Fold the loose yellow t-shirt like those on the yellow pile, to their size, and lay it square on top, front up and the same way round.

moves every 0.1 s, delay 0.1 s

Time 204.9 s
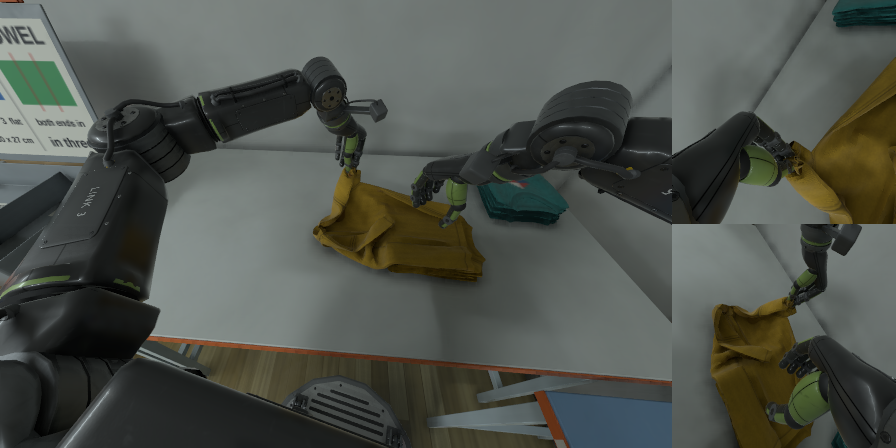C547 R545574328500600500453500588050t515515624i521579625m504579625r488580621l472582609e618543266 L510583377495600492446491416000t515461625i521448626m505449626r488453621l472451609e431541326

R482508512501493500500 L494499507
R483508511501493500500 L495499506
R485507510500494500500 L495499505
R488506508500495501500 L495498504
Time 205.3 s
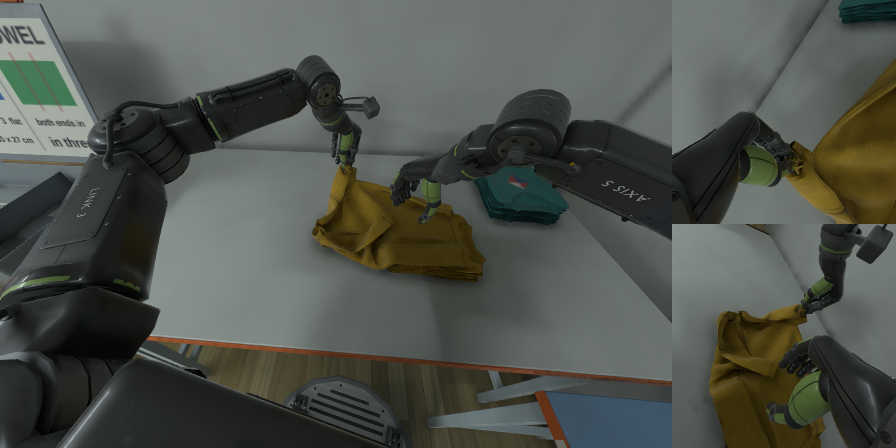C547 R538578334501600500444501583050t515515624i521579625m504579625r488580621l472582609e613545273 L508583380495600492446491416000t515461625i521448626m505449626r488453621l472451609e430541326

R491504506501496501500 L496498503
hold
R499500500
R500499499
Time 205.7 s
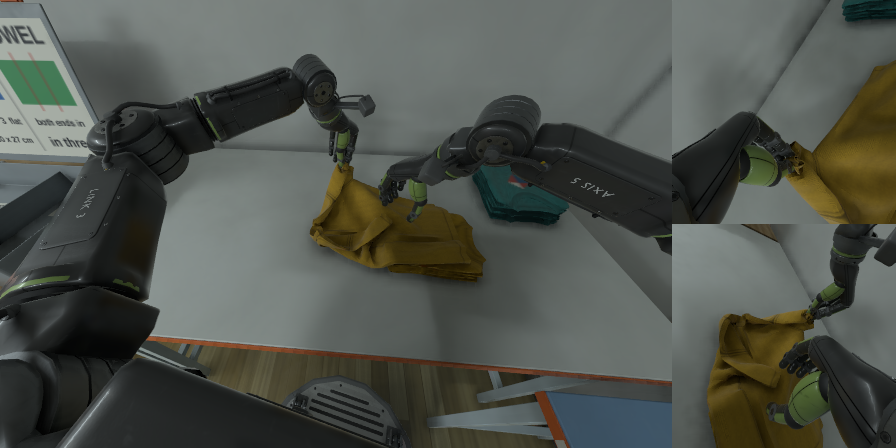C547 R534580337500600500439500580050t515515624i521579625m504579625r488580621l472582609e610547276 L506583382495600492446491416000t515461625i521448626m505449626r488453621l472451609e430542325

hold
L500499500
hold
R501499499
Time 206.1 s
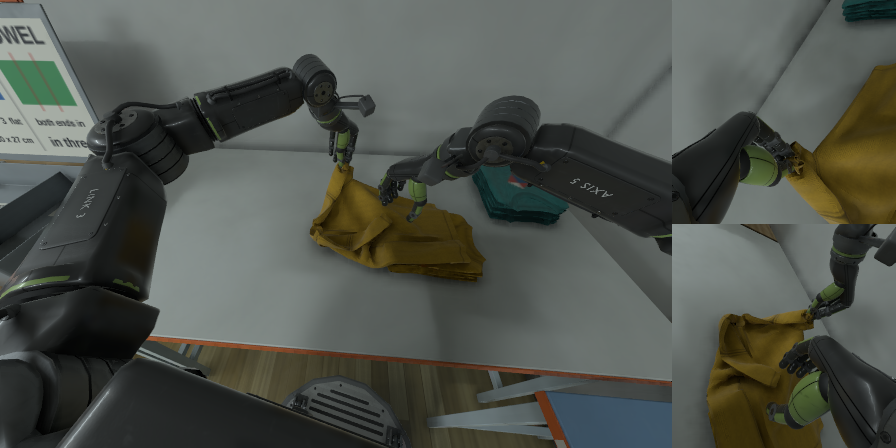C547 R534581337500600500440500580050t515515624i521579625m504579625r488580621l472582609e610547276 L506583382495600492446491416000t515461625i521448626m505449626r488453621l472451609e430542326

hold
hold
hold
R498501501
R495503503
